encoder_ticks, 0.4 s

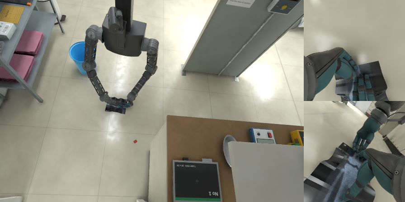R joints 22 13 -69 51 86 -35 -87, 342 -6 9, -1 3 -100, -4 100 3, 96, tips 18 -21 118, 23 121 117, 4 125 121, -14 123 115. L joints -7 9 -28 76 11 -60 137, 334 99 21, 26 -64 -72, 29 -66 69, 3, tips 15 -38 124, 21 -56 125, 4 -56 126, -13 -56 122. Torso joints 20. Base. Camera 1106 244 1910, -43 6 -90, -16 98 15
2298,2195,1259,2626,3025,1650,1063,96,18,-21,118,23,121,117,4,125,121,-14,123,115,1964,2152,1727,2912,2168,1360,3611,3,15,-38,124,21,-56,125,4,-56,126,-13,-56,122,20,0,0,2048

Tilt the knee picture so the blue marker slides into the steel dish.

2297,2193,1261,2623,3028,1650,1057,96,18,-21,118,23,122,117,4,125,121,-14,123,115,1955,2177,1710,2949,2181,1348,3630,4,15,-38,125,21,-56,126,3,-59,126,-13,-56,122,20,0,0,2048
